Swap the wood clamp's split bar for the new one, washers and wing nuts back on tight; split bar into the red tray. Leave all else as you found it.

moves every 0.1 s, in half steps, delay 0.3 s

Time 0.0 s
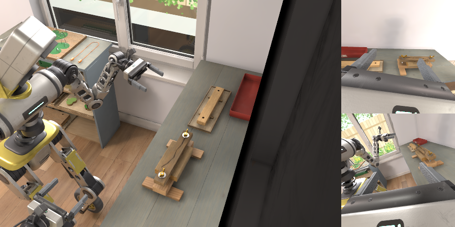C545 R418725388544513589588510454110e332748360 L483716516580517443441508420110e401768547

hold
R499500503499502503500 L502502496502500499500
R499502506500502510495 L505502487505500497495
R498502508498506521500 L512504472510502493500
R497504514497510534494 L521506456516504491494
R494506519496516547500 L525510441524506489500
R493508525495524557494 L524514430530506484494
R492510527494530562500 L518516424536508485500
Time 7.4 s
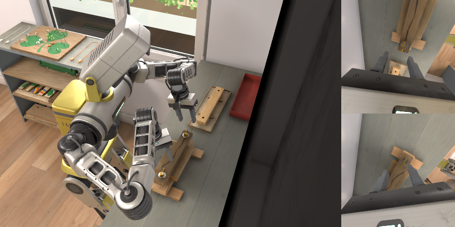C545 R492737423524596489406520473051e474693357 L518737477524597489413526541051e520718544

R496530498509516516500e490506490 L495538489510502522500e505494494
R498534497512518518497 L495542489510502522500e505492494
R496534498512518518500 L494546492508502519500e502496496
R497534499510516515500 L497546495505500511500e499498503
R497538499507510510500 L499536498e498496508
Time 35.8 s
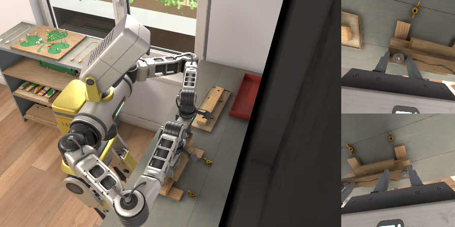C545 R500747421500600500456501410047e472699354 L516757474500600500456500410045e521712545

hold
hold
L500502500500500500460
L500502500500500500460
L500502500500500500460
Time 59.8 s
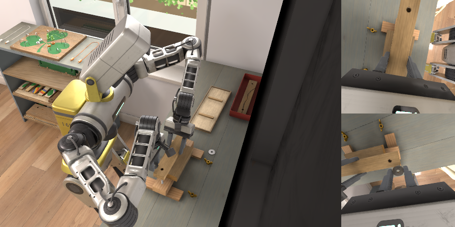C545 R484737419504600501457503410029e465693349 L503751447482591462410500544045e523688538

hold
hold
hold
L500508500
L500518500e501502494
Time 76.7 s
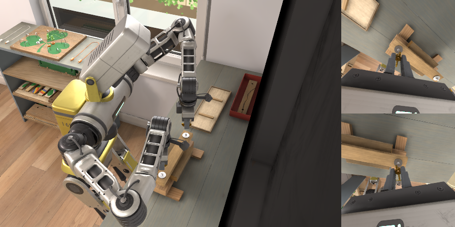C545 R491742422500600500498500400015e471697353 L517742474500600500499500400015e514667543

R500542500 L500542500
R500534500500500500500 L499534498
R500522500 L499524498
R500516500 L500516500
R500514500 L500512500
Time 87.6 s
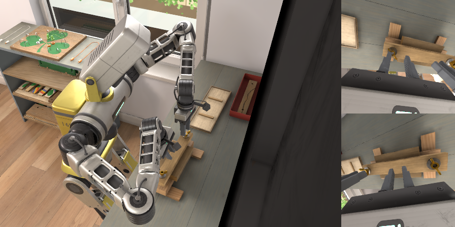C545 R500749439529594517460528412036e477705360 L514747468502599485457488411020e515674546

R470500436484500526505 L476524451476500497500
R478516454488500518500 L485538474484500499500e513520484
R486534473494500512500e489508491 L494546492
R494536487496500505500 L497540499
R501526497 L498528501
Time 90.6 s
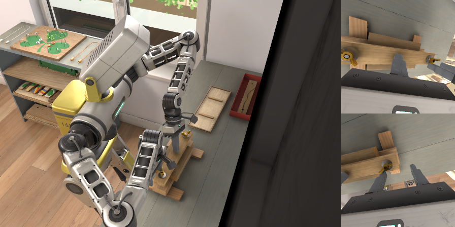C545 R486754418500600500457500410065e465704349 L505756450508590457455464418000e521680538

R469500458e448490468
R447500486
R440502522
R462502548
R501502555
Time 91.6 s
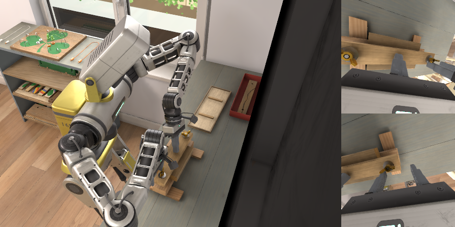C545 R487754418499600500457500410065e466703349 L505756450508590457455464418000e521680538

R457502469
R442502501
R448502534
R476502553
R520502550
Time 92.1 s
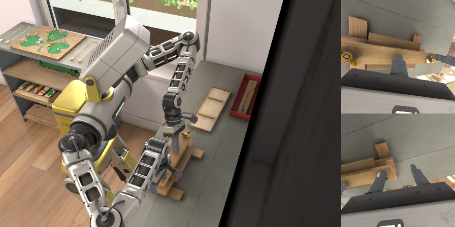C545 R487754409500600500456500410066e457704344 L505756450508590457455464418000e521680538

R550502526e539492524
R566502491e509494506
R553500461
R519502443
R478502454
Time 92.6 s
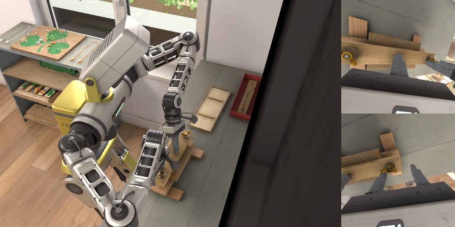C545 R488754418499600500457500410065e466704349 L505756450508590456455464418000e521680538

R448500480
R441500514
R459502546
R493502553
R536502541
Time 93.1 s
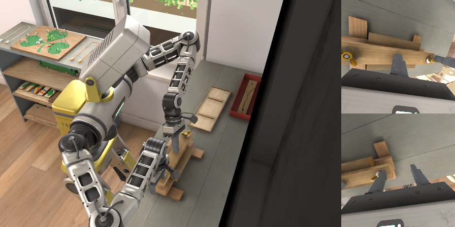C545 R486754409500600500456500410065e457704343 L505756450508590457455464418000e521680538

R560502512
R563502476
R542502452
R501502446
R465502463e451490468
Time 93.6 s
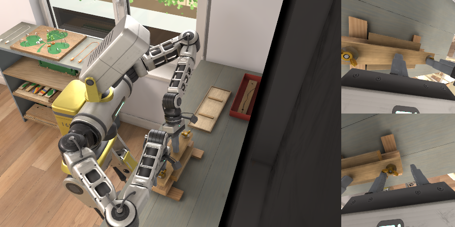C545 R490755417499600500457500410065e466704350 L505756450508590456455464418000e521680538

R441502495e469490483
R446500527e505502504
R470500552e543500524
R508504550e554502533
R546502529
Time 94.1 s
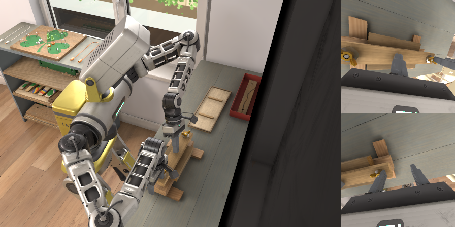C545 R484755410500600500456500410065e457703343 L505756450508590457455464418000e521680538

R553500510
R531500503
R512500499
hold
hold
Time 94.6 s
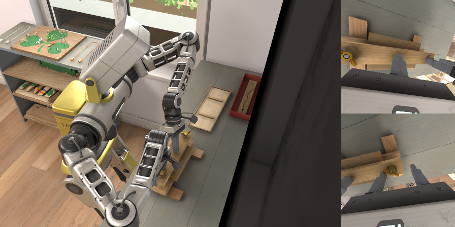C545 R489755418500600500457500410065e467704350 L505756450508590456455464418000e521680538

R503502501500494500500 L499518503
R503502501500486500500 L501504504
R502500503500472500500 L503480508506494501500
R502498506500460500497 L507454514508486502512e487462506
R502500506500448500500 L514458524512472504500e485458503
R505504507500442500500 L521478534519460506513e489468502
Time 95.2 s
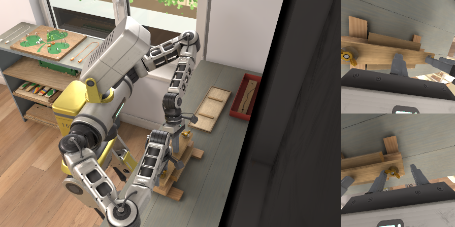C545 R490755418500600500461500408065e467704350 L505756450507590457455465418000e521680538

R505504507500440500500 L523492540520456508500e490478500
R503500508502440499500 L521494541518456509510e491482501
R503500508502446499500 L520496540518456512500e493486500
R502502506500454500500 L520496540519456514509
R501502504500468500500 L517496539517456515500
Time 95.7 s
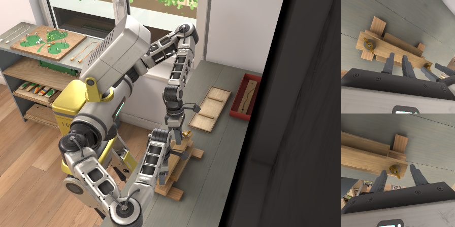C545 R491755420499600500510500400062e469704352 L510748458513595473483475405022e517672540

R501500502500482500500 L516496537515458514507
R501500502500492500500 L515496533512462514500
L512498528511468512500
L508498519508478509500
L504498509503486505500
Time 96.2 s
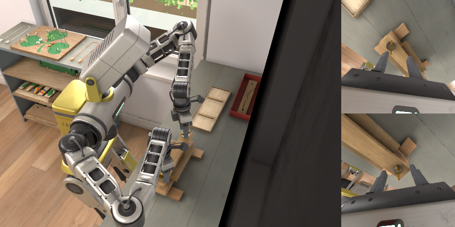C545 R491755422500600500546500411062e470704353 L515746469507600493526491404048e515669541

L501500504
L499502503501498502503
hold
hold
hold
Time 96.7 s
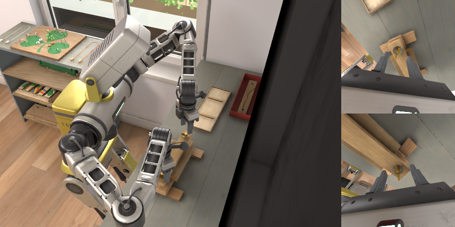C545 R492755422500600500546500411062e470704353 L517746474501600499545499410048e515670543

L500500500
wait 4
R497500499
L497500499
hold
hold
hold
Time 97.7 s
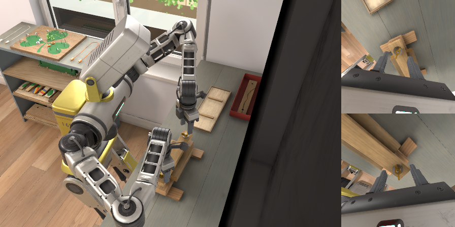C545 R491755422500600500546500411062e470704353 L516746474500600500545500411051e515670543

R498502501 L501504502500502500497
L501508502500506500491
R500500500 L501514502500510500500
L500520500500512500500
L500530500500510500500
L500534500
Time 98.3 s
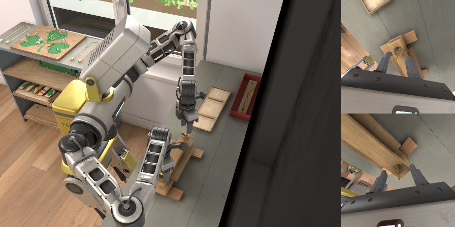C545 R491755422500600500546500411062e470704353 L516747474500600500542500409042e515670543

L501528502
L500518500
L500510500
hold
hold
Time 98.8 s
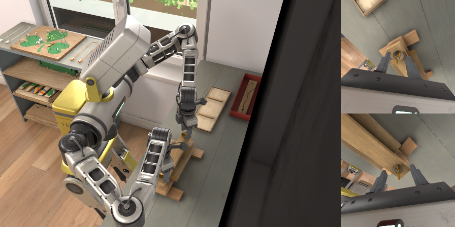C545 R491755422500600500546500411062e470704353 L517754474500600500537500407042e517674541

R500500500500500500460 L500498500500500500460
R500500500500500500460 L500498500500500500460
R500500500500500500460 L500500500500500500472
R500500500500500500473
hold
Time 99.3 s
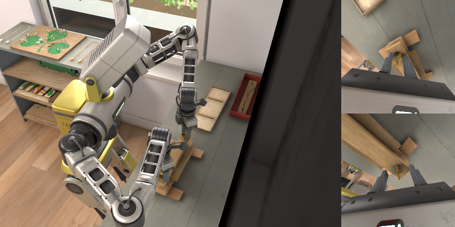C545 R491755422500600500546500411042e470704353 L516755474500600500537500407015e518674541

hold
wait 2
R500500500499542498500 L500500500500540500500e499498503
R500500500500584500500 L500500500500578500500
R500500500500596500500 L500500500500592500500
R500500500500598500500 L501500502500592500500
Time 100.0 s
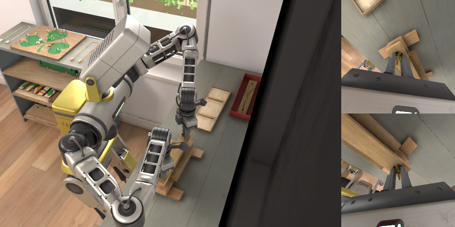C545 R491755422500600500542500409015e470704353 L516755474500600500533500405015e518674541

R502500499500598500500 L501500502500592500500e501506504
R501500497498598501500 L498500501500592500500
R499500498498598501500 L499500503500592500500
R499500498498600501500e501496502 L499500503500594500500
R499500498500600500500 L499500503502594499500
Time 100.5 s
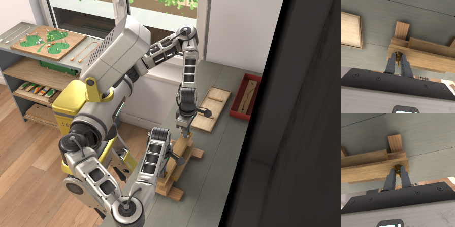C545 R491755422500600501454501411015e470704353 L516755474500600499449499414015e518677542

R501500497500594500500 L499500503502588499500
R501500497498562501500 L499500503500558500500
hold
hold
hold
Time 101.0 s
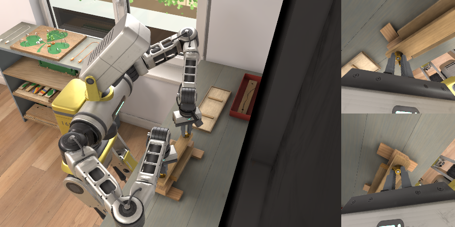C545 R491755422500600500403500476015e470704353 L517755474500600499403500476015e519679543

R504500495500508500540 L497500502500508500540
R504500495500508500540 L497500502500508500540
R502500499500504500534 L498500501500504500530
R500502500
R500496500 L500494500
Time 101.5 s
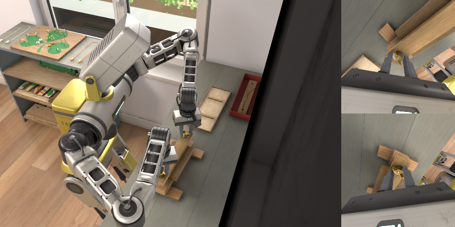C545 R491755422500600500402500481042e470705353 L516755474500600500402500481045e519679543

R500486500 L500486500
R498468501 L500468500
R498450501 L500448500
R493432497501500497500 L501434509498500494500
R482422488500500493500 L503422525493500486500
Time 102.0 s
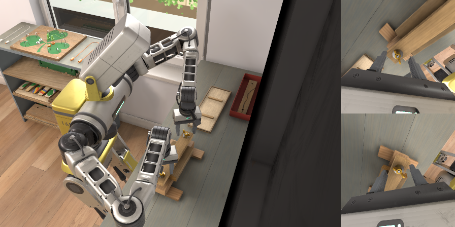C545 R491753422500600500402500482060e470704353 L516753474500600500402499482060e519679544

R472424480500500490500e469448480 L501422533489500481500
R471434479502500492500e458438478 L502434535490500478500
R476452483501500494500 L503452529493500483500
R485470489501500497500 L502470518495500489500
R493484493501500497500 L501484509497500495500
